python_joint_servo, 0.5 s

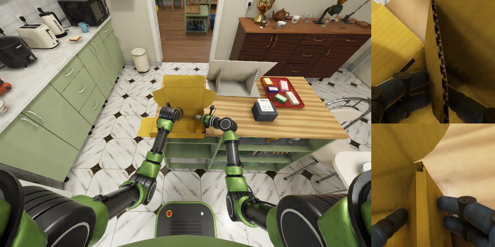R joints -1 5 102 53 -63 77, 653 -113 49, 71 14 -69, -4 -97 -24, 31, tips 0 -34 144, 12 12 142, -12 16 143. L joints -17 15 95 5 -63 134, 656 89 22, 36 28 -89, 61 -79 0, 3, tips 0 10 144, 12 -12 146, -12 -9 143. Torso joints 589. Base. Head 0 54. Camera 106 -1 745, 58 0 -81, 0 -100 0
right.servo_j([-0.022, 0.089, 1.785, 0.932, -1.105, 1.336])
right.gripper.move(0.031)
right.move_thumb(0.000, -0.034, 0.144)
right.move_index(0.012, 0.012, 0.142)
right.move_middle(-0.012, 0.016, 0.143)
left.servo_j([-0.296, 0.270, 1.651, 0.095, -1.105, 2.344])
left.gripper.move(0.003)
left.move_thumb(0.000, 0.010, 0.144)
left.move_index(0.012, -0.012, 0.146)
left.move_middle(-0.012, -0.009, 0.143)
torso.move(0.589)
base.move(0.000, 0.000, 0.000)
head.move(0.001, 0.949)

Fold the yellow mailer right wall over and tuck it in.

right.servo_j([-0.024, 0.086, 1.789, 0.933, -1.103, 1.338])
right.gripper.move(0.013)
right.move_thumb(0.000, -0.029, 0.143)
right.move_index(0.012, 0.010, 0.141)
right.move_middle(-0.012, 0.009, 0.141)
left.servo_j([-0.298, 0.277, 1.684, 0.096, -1.143, 2.351])
left.gripper.move(0.006)
left.move_index(0.012, -0.013, 0.146)
left.move_middle(-0.012, -0.011, 0.145)
